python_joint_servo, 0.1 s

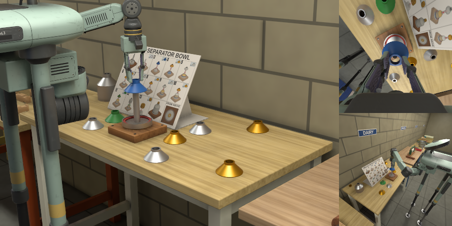R joints -86 110 65 111 61 104 76, 587 161 219, 0 0 -100, 94 -34 0, 30. Torso joints 603. Base. Camera -404 -1318 645, 58 75 -31, 79 -62 -3
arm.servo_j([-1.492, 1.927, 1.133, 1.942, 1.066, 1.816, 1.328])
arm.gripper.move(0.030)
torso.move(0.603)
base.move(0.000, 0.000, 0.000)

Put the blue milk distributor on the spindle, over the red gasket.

arm.servo_j([-1.500, 1.891, 1.170, 1.992, 1.106, 1.779, 1.314])
arm.gripper.move(0.020)
